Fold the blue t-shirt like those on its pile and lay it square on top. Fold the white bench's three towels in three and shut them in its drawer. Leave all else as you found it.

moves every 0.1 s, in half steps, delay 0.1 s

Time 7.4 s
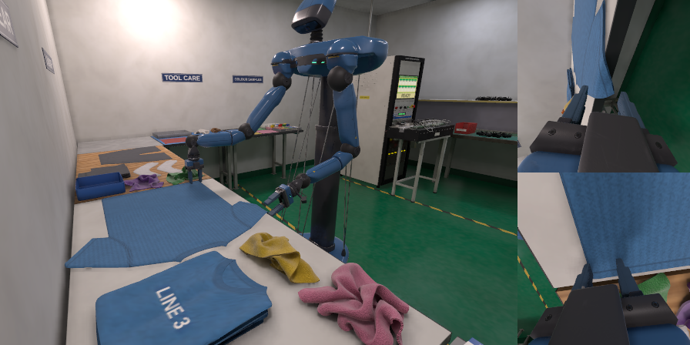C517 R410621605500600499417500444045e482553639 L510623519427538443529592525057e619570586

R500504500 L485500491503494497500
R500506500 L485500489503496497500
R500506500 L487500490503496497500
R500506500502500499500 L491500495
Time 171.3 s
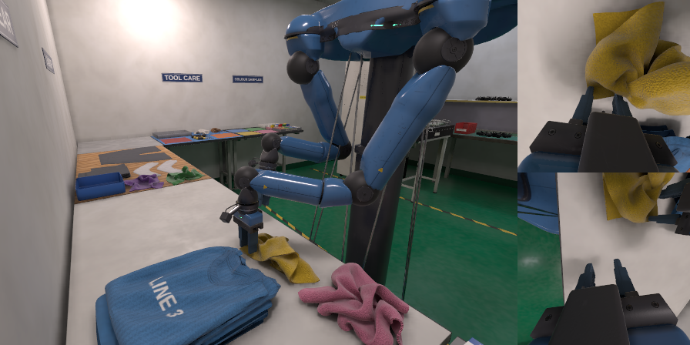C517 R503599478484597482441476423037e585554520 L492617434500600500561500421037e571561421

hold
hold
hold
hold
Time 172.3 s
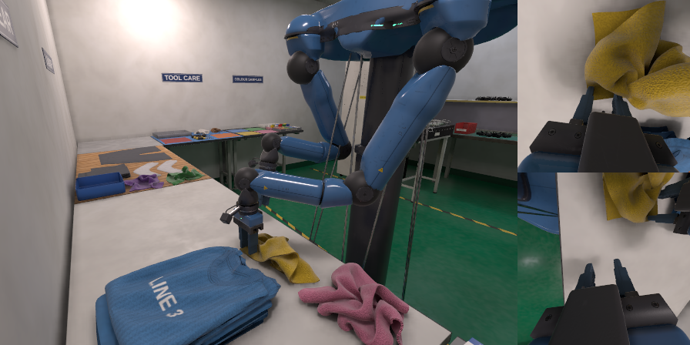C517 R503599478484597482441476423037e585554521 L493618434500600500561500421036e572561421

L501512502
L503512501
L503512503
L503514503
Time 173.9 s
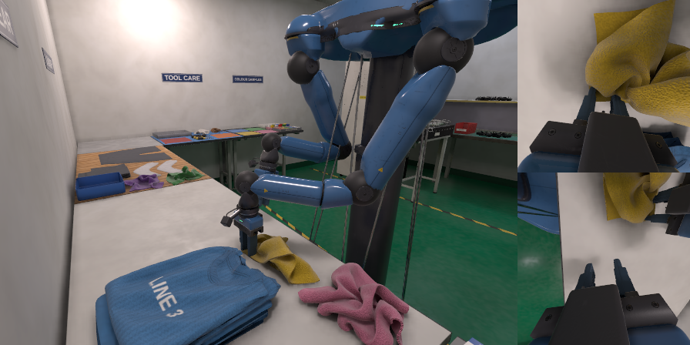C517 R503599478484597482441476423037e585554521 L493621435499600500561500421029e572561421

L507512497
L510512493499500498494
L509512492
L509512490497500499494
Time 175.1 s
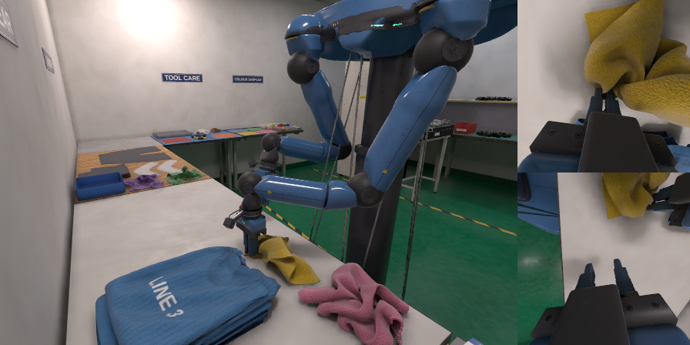C517 R503599478484597482441476423037e585554521 L495621432499600501561501421010e574562420

hold
L507502495497500497497
R499500498 L507490495
R498502496 L504484498499500498497
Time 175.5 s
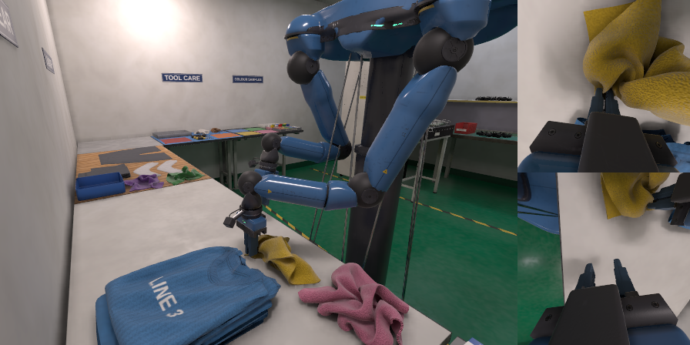C517 R503599478484597482441476423037e585554520 L495620431500600499561500421007e574562420

R500502496 L502476499
R500502496 L500472500
R500502496500500500503 L500472500500498500500
R498504494 L502472499501490502497
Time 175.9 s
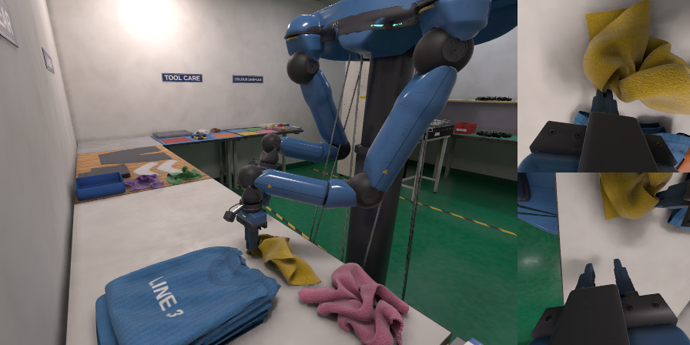C517 R503600477484597482441476423037e584554521 L495615431500600499561500421004e574562420

R498504494 L503472497502480504500
R499504494 L506474493501474506500
R501504491 L509474490501474506504
R501504491501500497500 L512474486501474506500
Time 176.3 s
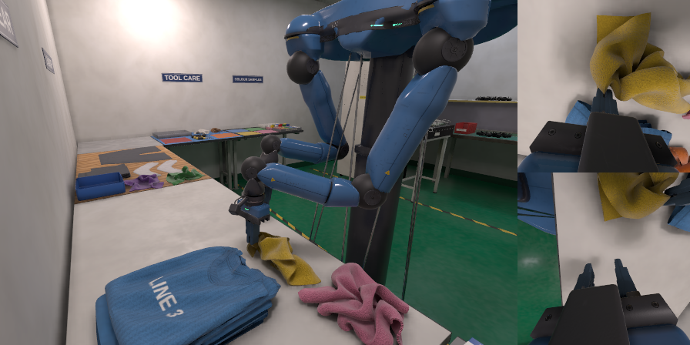C517 R503601475484597482441476423040e583555522 L496608430496600500573503432004e576563420

R500506489505498496500 L513474484501474506500
R502508484507498495500 L515474479502474504500
R505510481507498495500 L518474475502474504500
R504510479507498495500 L520474474501474506500
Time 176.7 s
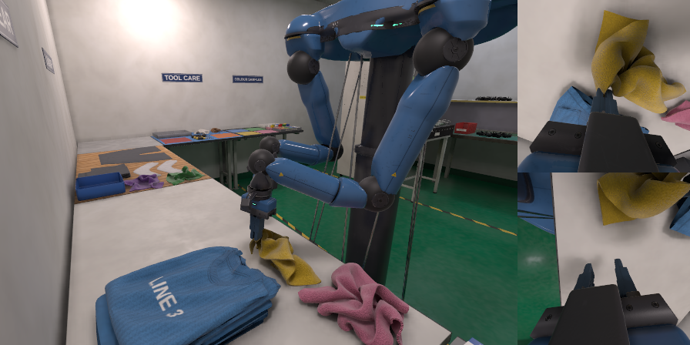C517 R503602472487598485441481422040e577557524 L499602426492600500585507447004e580564418

R507512475506498493500 L521474474501474506500
R507512471506498493500 L524474470500474504500
R508514468507498495500 L525474468500474504500
R510516467507498495500 L526476465502474506500
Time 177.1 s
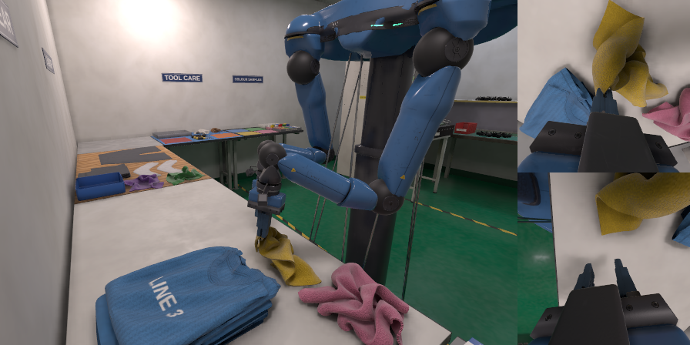C517 R504605466492599490441487420040e569560525 L504596420488599498593511466004e586566417

R509516466505498496500 L528474464502474506500
R509516464504500494500 L532474463500474504500
R509516466506500493500 L528476464500476504500
R506508478 L518486477501486502500
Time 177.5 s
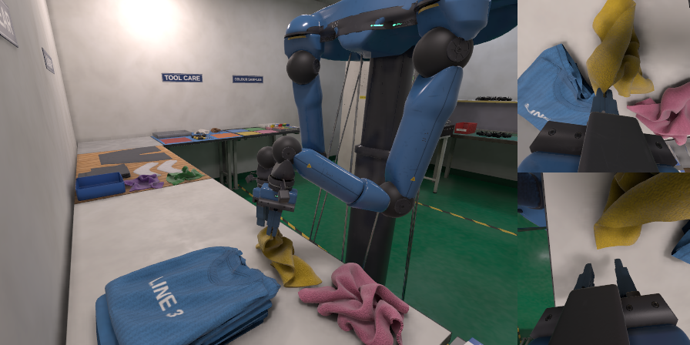C517 R506609459496600494442493419040e560563524 L511591411484599496598515485004e592567415

hold
R500500500
hold
hold
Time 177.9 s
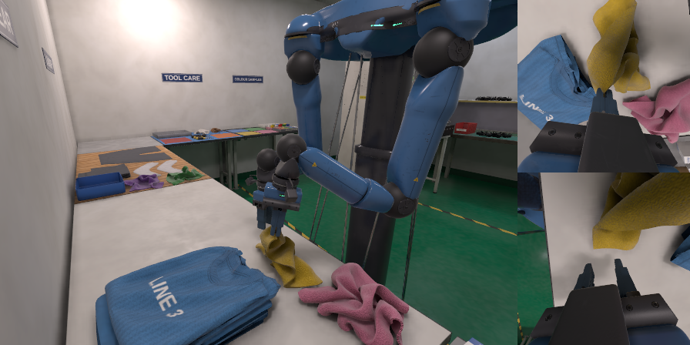C517 R507609457497600496442495419040e557564522 L512590409484599496598516489004e593567415

hold
hold
R505508487502504499504
R511516476502508499507
R512518473501510497500
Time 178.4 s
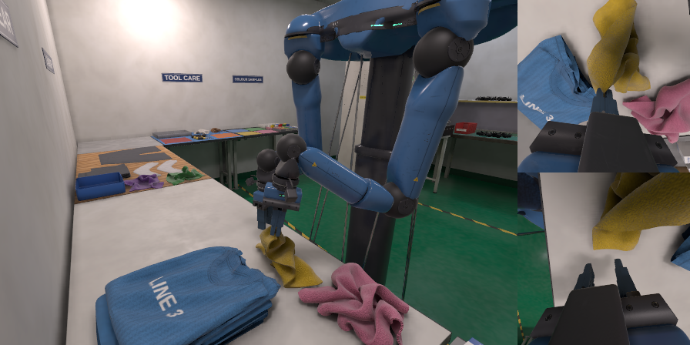C517 R507610456497600496441495420040e556564521 L512590409484599496598516488004e593567415

R512516477503510497506
R509514481503510497500
R508516483502510499504
R505516487502510499500
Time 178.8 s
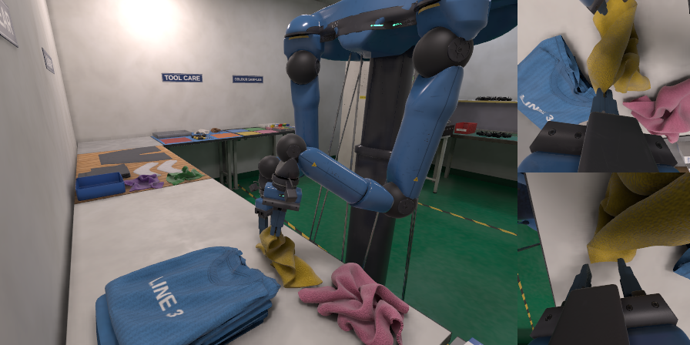C517 R510614450499600498435498424050e552565519 L512590409484599496598516488004e593567415

R503514492501508497500
R501514497501506497500
R500514500
R500514500
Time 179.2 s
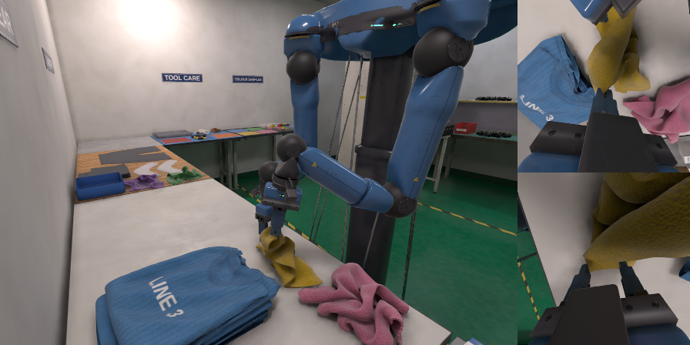C517 R511618448500600500430500429054e550566518 L512590409484599496598516488004e593567415

R502514499
R503512501
R501512502
hold
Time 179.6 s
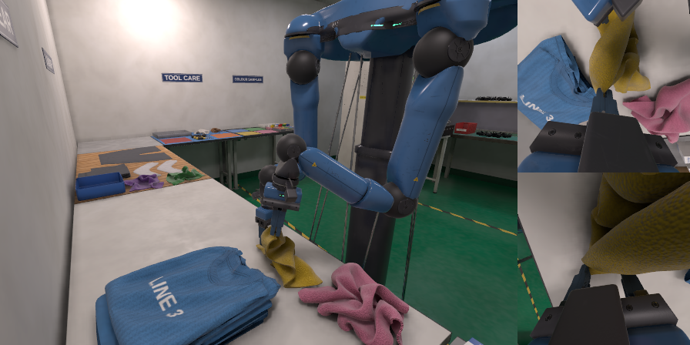C517 R511620448500600499430499429054e550566518 L512590409484599496598516488004e593567415

hold
hold
hold
R501508502502498499490
R501508502502498499490
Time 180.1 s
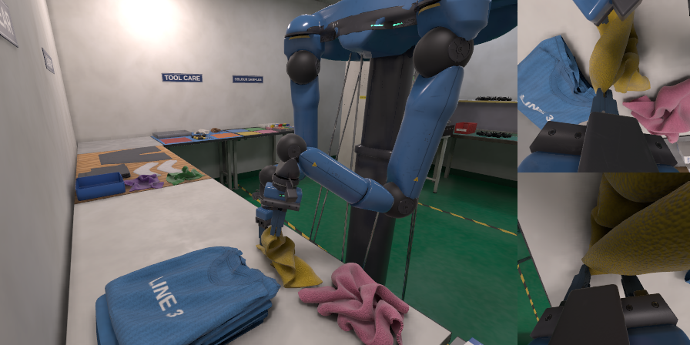C517 R511621448499600499430499429054e550566518 L512590409484599496598516488004e593567415

R501506502502500499490
hold
hold
R501506502503500497503
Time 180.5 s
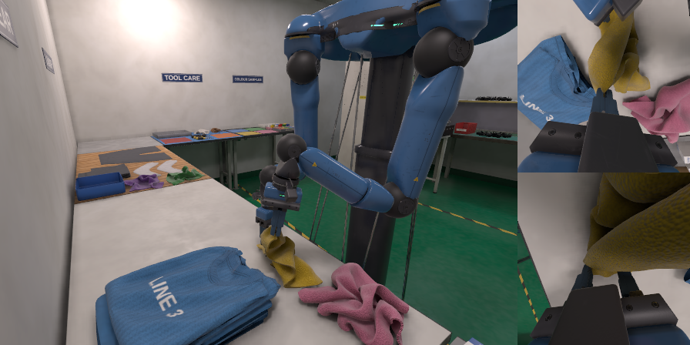C517 R510621448499600498430498429044e550566518 L512590409484599496598516488004e593567415

R501506502503500497494
R500506500
R497506497502500499490
R494508496502500499490
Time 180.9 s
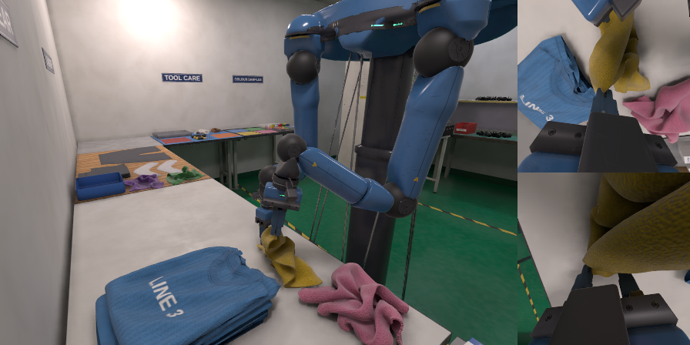C517 R510621448500600499430499429039e550566518 L512590410484599496598516488004e593567415

R494506496502500499490
R495506498502500499495
R494508496502500499490
R493506494
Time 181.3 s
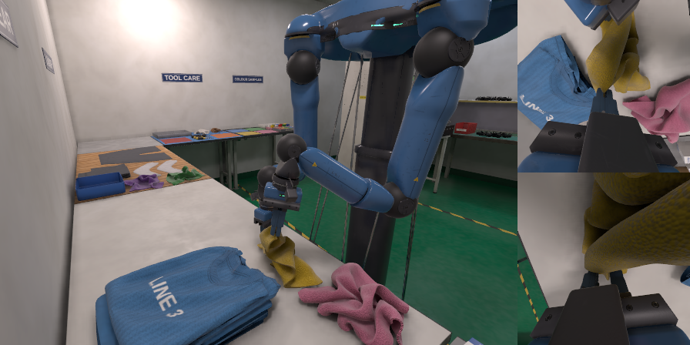C517 R509621447500600499430499429024e550566516 L512590409484599496598516488004e593567415

R494506496502500499491
R493508494502500499492
R493508494502500499495
R493508494
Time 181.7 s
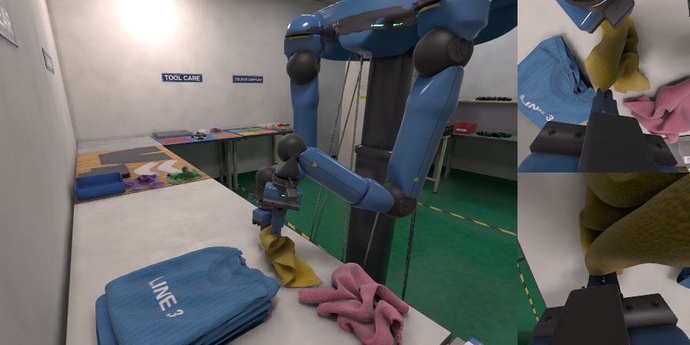C517 R508621446500600499430499429008e549567515 L512590409484599496598516488004e593567415

R493508494
hold
hold
hold
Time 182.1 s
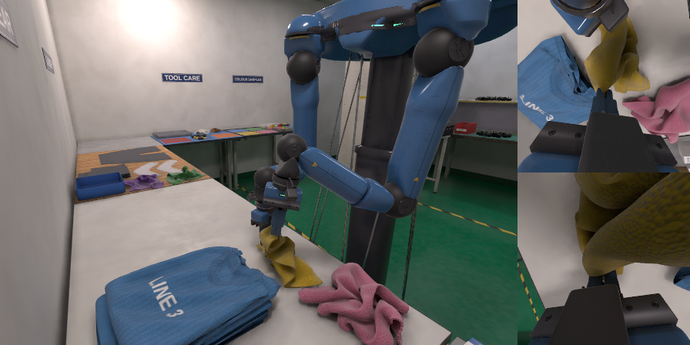C517 R507621445500600499430500429007e548567513 L512590410484599496598516488004e593567415

hold
hold
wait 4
R498496501 L502498495499492503500
R497484499 L505494491500486504500
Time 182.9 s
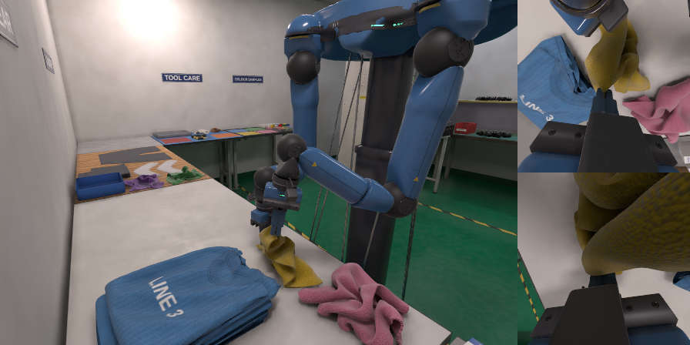C517 R507621444500600499430500429005e548567513 L512590409484599496598516488004e593567415

R497476497 L507492491500484504500
R497472497 L507492491501484502500
R495470498 L508492492502484504500
R495468498 L508492492500484504500
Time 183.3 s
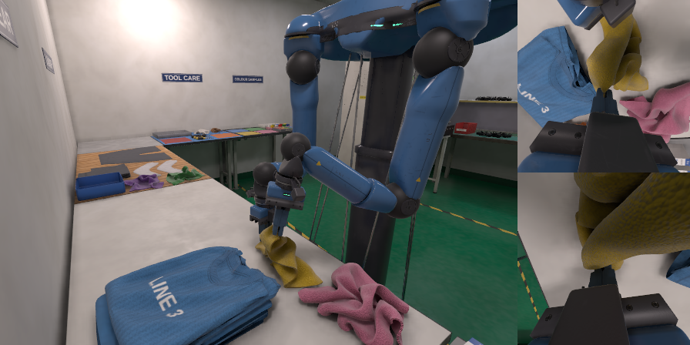C517 R506616444500600500430500429005e547567512 L514588407482598494598518499004e595567415

R494468496495502504500 L507494491499484503500
R492468497492504508500 L507494491499484503500
R490466498491506508500 L508494492500484504500
R488466498491508508500 L508494492502484504500
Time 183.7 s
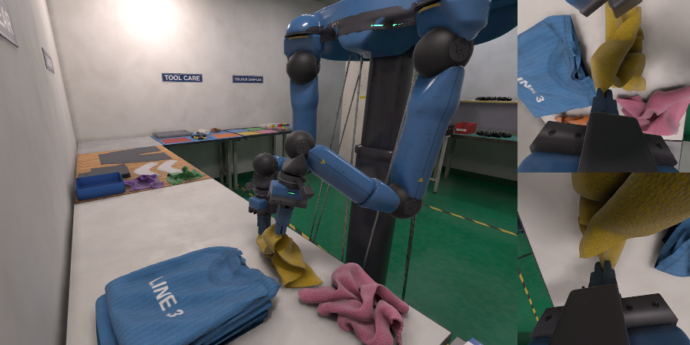C517 R505609444497600497429496430005e547567512 L515587405480598491597521511004e597568415

R486466497491506508500 L508494492502484504500
R486464497491506508500 L508492492500484504500
R483462496491506508500 L507492491499484503500
R481462495491506508500 L507494491499484503500
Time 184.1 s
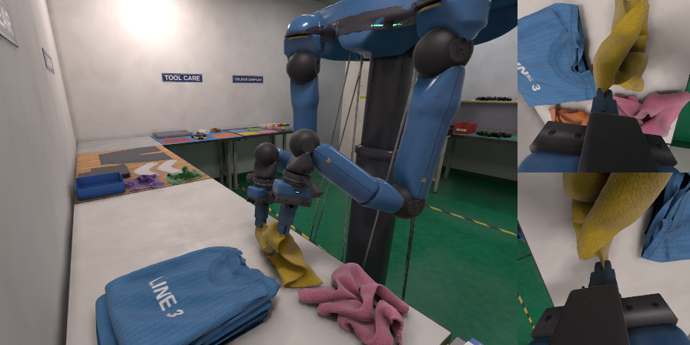C517 R502601443491599490426486434005e548567513 L517585404478597489594524523004e599568415

R479462496491508508500 L508494492500484504500
R477460497491508508500 L508494492502484504500
R475460498491506508500 L507492491502486504500
R475460498491506508500 L507492491500486504500
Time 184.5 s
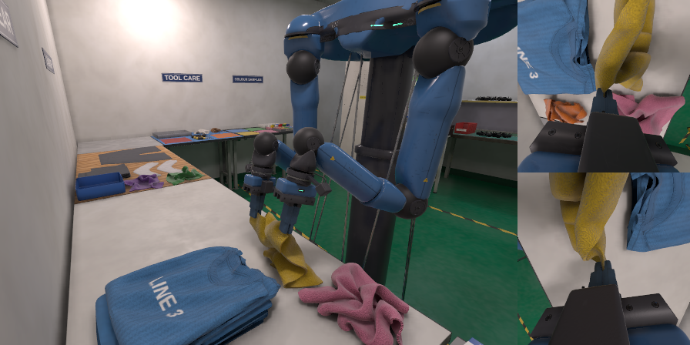C517 R497592442484597484424477440005e548567512 L518584402477596487590526535004e600568415

R472458496491506508500 L508494492499484503500
R474458496491506508500 L508494492499484503500
R484474498 L505496496501490502500
hold
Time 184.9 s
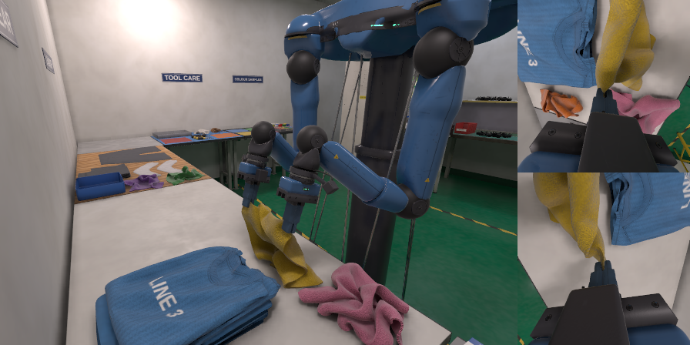C517 R491583442477595478423468445005e547567509 L520582400476596484585529545004e602568415

hold
hold
R500500500
hold
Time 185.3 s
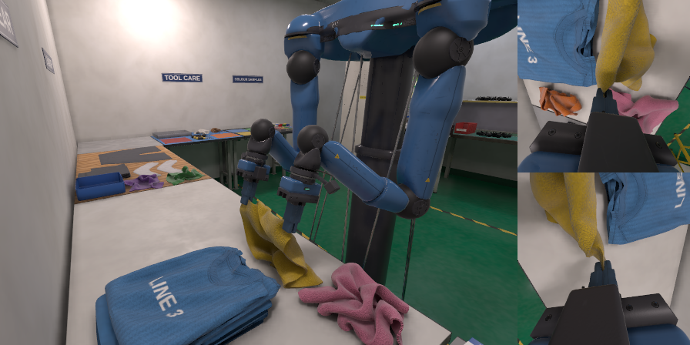C517 R491582442477595477423468445005e547567509 L520582400476596484584529546004e602568415

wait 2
R500494500 L500494500
R500482500e501482502 L500480500e500482500
R500466500e502464504 L500466500e502464499
R500454500e500456500 L500454500e500456500
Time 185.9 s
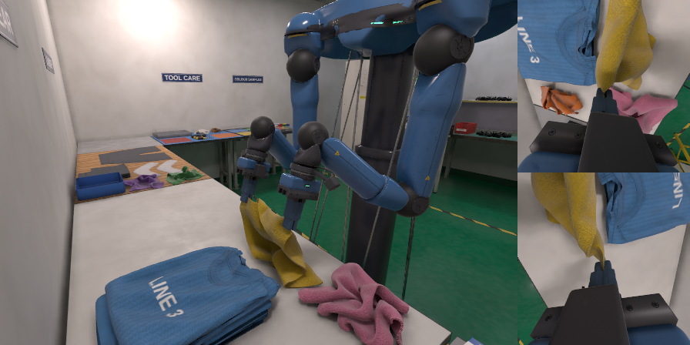C517 R491579442477595477423468445005e547566508 L520579400476596484584529546004e601567415

R500446500e496458495 L500448500e496458500
R500452500e499458498 L500452500e497458499
R500458500e501458502 L500458500e500460500
R500460500498502501500e501460502 L500460500e502460499
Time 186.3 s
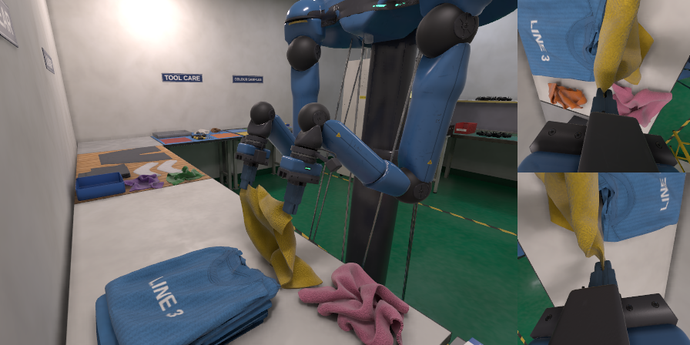C517 R491568442477595477423468445005e546556508 L520568400476596484584529546004e601557415

R500460500e501460502 L500460500e502460499
R500460500e501460502 L500460500e502460499
R500464500e501460502 L500464500e504460500
R500474500e505460507 L500474500e509462501
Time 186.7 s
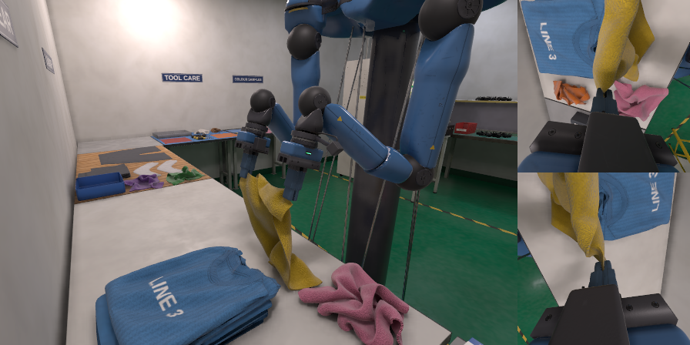C517 R491559442477594477422467446005e546547508 L520559400476596484584529546004e601548415

hold
hold
hold
hold
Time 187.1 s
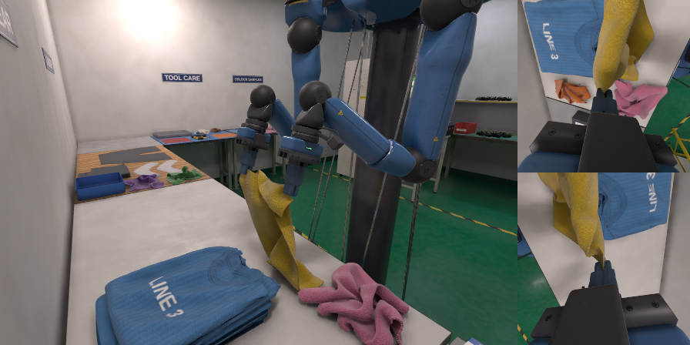C517 R491557442477594477422468446005e547542509 L520557400476596484584529546004e602543415

hold
hold
hold
hold
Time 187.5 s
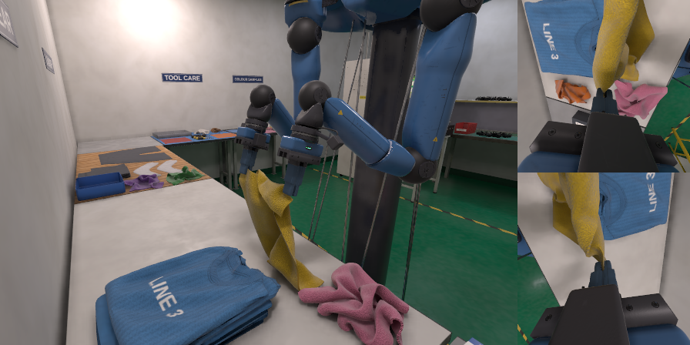C517 R491557442477594477422468446005e547543509 L520557400476596484584529546004e602543415

hold
B500499500
B499495499
B498489499
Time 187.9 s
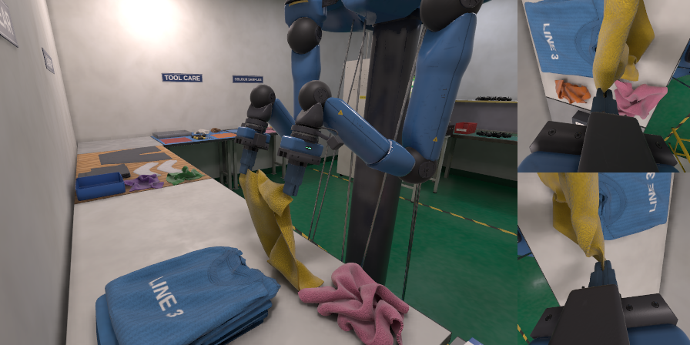C517 R490557442476594477422468446005e547543509 L520557400476596484584529546004e602543415

B496483498
B495477498
B494471497
B494465496
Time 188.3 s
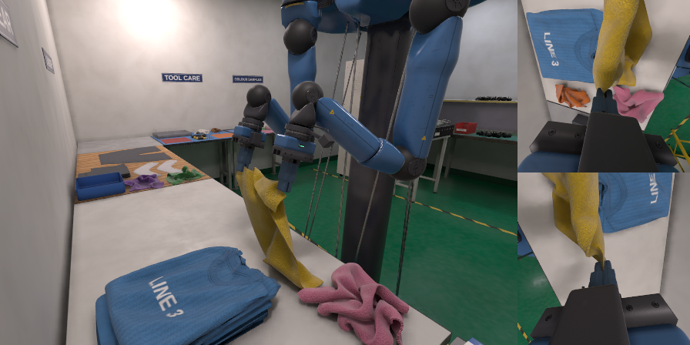C517 R487557450476594477422468446005e544543516 L516557408476596484584529545004e598543421

B493461495
B491458495
B490455495
B490453495
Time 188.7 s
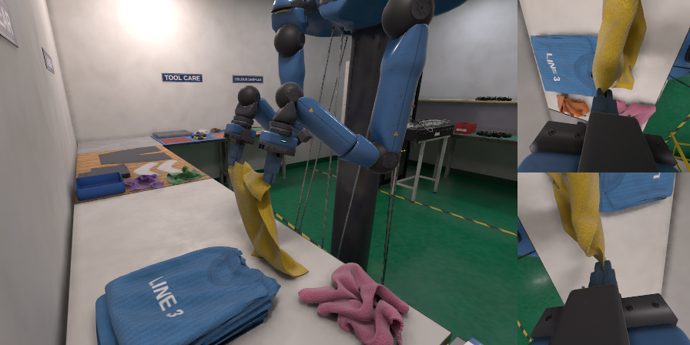C517 R478557468476594478421468448005e537543532 L507557425476596484585529544004e590543437

B490451495
B490450495
B490450494
B490451494
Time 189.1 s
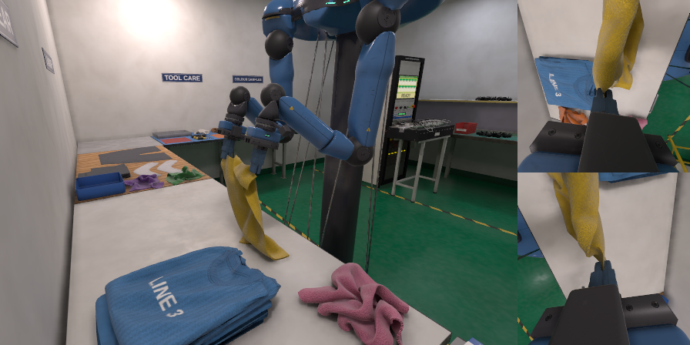C517 R468557490476594478420467449005e528543553 L496557448476596485586529543004e580543457

B491452495
R502498499 B491454495
B491458495
B492462496
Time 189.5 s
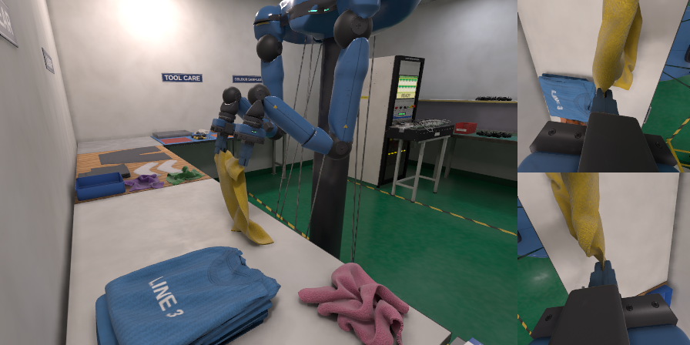C517 R459557512475594478420467450005e520543574 L486557469475596485587529541004e570543477

B494466496
B494471496
B495476497
B497482498
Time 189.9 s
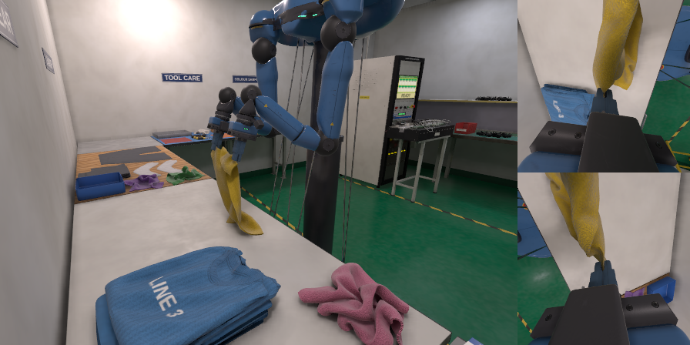C517 R453557527475594478419467451005e514542589 L479557483475596485587529540004e563543491

B498488499
hold
hold
hold
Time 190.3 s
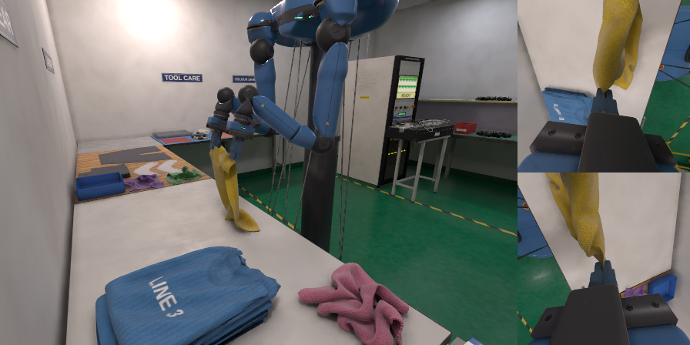C517 R451557532475594478419467451005e512543595 L477557488475596485587529540004e560543497

hold
hold
R499500503500500500500
hold
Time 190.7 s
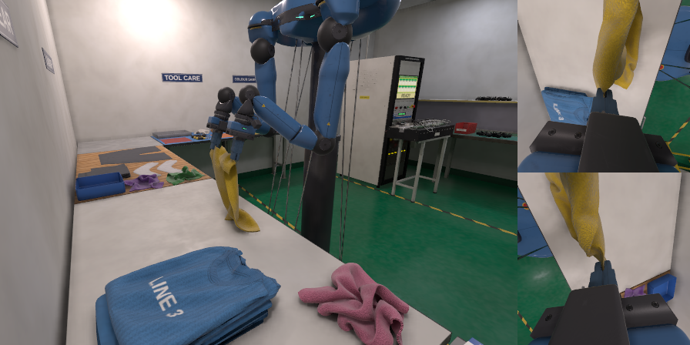C517 R452557530475594479419467451005e512543594 L478557487475596486587529540004e560543496

hold
hold
hold
R484488483499500503500 L488488481499498503500
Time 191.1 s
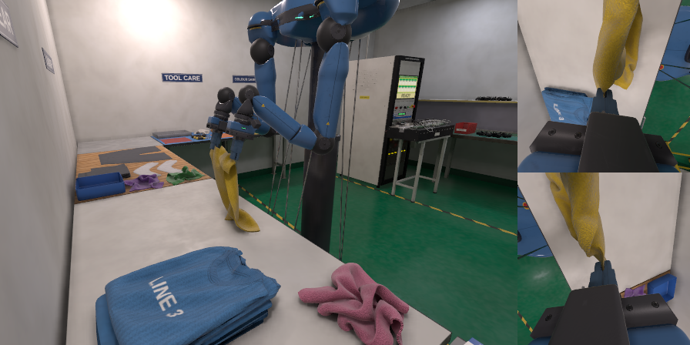C517 R451557531475594479419468451005e512543594 L478557487475596485587529540004e560543497

R467478468498500505500 L474478463498496505500
R460474463498500505500 L467474458498496505500
R460474463498500505500 L466476456498494505500
R460474463498500505500 L468476455496494506500
